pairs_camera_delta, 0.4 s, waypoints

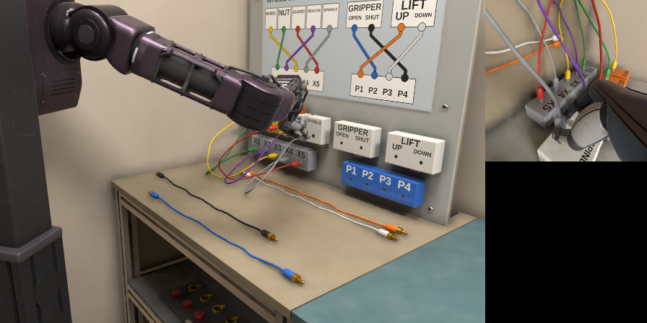R 167 -70 1182, 69 52 50, -61 5 79, 4, tips 13 27 104, 13 48 105, 6 38 53, -8 36 47, -18 35 43. Base. Camera 408, 1 -96 -28

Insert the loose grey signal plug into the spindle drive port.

position x=+6 y=-1 z=+4 rotation rx=+0.6 ry=+3.2 rz=+0.2 grip=-4 thumb thumb_x=+2 thumb_y=+18 thumb_z=-7 index index_x=+3 index_y=-16 index_z=-7 middle middle_x=+0 middle_y=+0 middle_z=+0 ring ring_x=+0 ring_y=-1 ring_z=+1 little little_x=+0 little_y=+0 little_z=+0 | base forward=+0 left=+0 turn_left=+0.0
